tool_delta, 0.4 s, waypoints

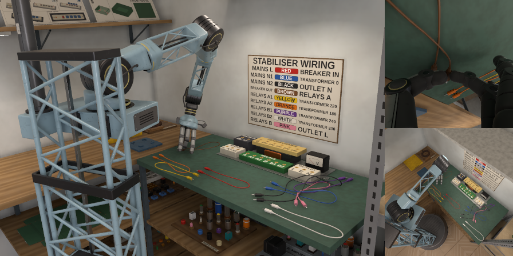R -79 637 1759, -24 92 -30, 19 -26 -95, 3, tips 0 -15 157, 30 95 177, 0 11 163, -30 94 177. Camera 1505, -1 29 96, 100 5 0

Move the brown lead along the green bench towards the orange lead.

R526530513500500500497t500505499i500499500m500485489r500498500
